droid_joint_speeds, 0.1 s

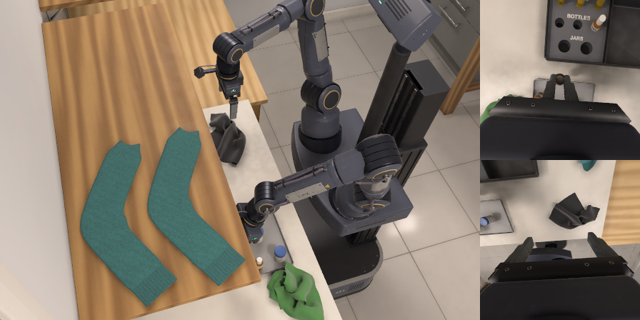R joints -14 11 8 87 -20 90 24, 410 -176 287, 0 0 -100, 0 -100 0, 110. L joints -18 19 -15 108 -29 33 21, 509 217 125, 40 0 -91, 0 -100 0, 15. Torso joints 462. Base. Camera 724 825 1466, -20 -54 -82, -95 30 3

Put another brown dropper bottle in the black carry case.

[0.00, 0.00, 0.00, 0.00, 0.00, 0.00, 0.00, 0.00, 0.08, 0.49, 0.12, -0.67, 0.18, 0.18, -0.11, 1.00, 0.000, 0.000, 0.000, 0.00]
